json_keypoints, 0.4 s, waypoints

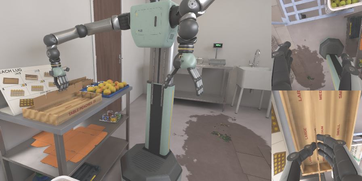R 525 -430 136, -7 9 -99, -25 96 11, 0, tips 0 -8 144, 23 7 146, 0 7 146, -23 7 146. L 431 365 255, 0 0 -100, 0 -100 0, 126, tips 0 76 145, 23 -74 147, 0 -74 147, -23 -74 147. Base. Camera 1071 576 421, -79 -55 -27, -58 81 2
{"right": {"points": [532.9, -441.0, 255.6, 527.1, -439.4, 135.3, 522.2, -420.1, 137.4], "thumb": [0.0, -7.8, 143.9], "index": [23.0, 6.9, 145.9], "middle": [0.0, 7.0, 145.8], "ring": [-23.0, 7.1, 145.8]}, "left": {"points": [431.7, 365.0, 375.2, 431.4, 291.9, 255.3, 431.4, 438.0, 255.2], "thumb": [0.0, 75.8, 144.9], "index": [23.0, -74.1, 146.5], "middle": [0.0, -74.1, 146.5], "ring": [-23.0, -74.1, 146.5]}, "base": [0.0, 0.0, 0.000]}

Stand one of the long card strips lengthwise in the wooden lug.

{"right": {"points": [532.9, -441.4, 238.0, 527.1, -440.1, 117.7, 522.1, -420.9, 119.8], "thumb": [0.0, 14.2, 131.2], "index": [23.0, -4.9, 140.0], "middle": [0.0, -4.4, 140.8], "ring": [-23.0, -4.3, 140.8]}, "left": {"points": [431.7, 365.1, 375.4, 431.5, 292.0, 255.4, 431.6, 438.1, 255.3]}}
